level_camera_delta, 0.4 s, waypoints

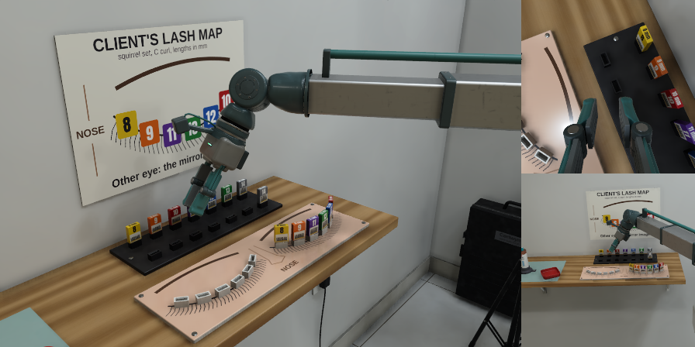R -123 370 782, -46 85 -24, -46 0 89, 23. Camera 461, 0 37 93, 100 1 0

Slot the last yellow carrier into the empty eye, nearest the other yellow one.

R386515504499461501500
